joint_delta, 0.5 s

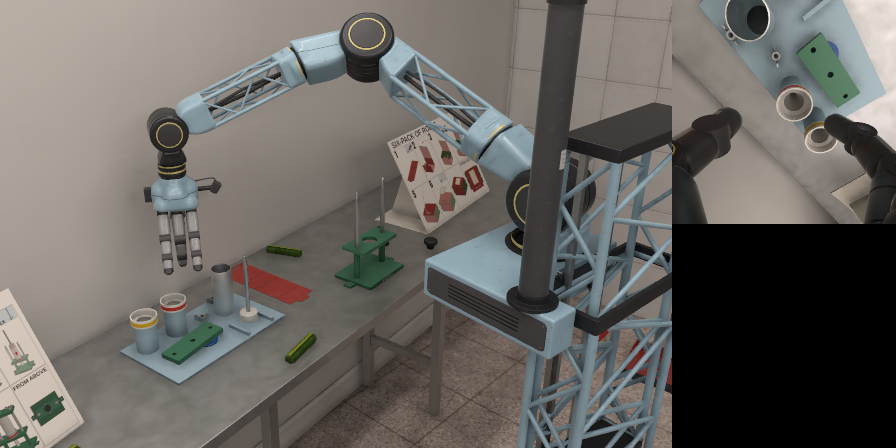R joints -9 58 55 78 -48 68 -85, 670 506 995, -1 0 -100, -90 44 1, 76, tips 0 -51 176, 30 124 157, 0 48 178, -30 124 157. Torso joints 535. Base. Camera -696 1162 1729, 70 -57 -42, -64 -77 -1

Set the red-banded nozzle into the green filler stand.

R463542493472473478477501t500500500i500500500m500500500r500500500 B500500500
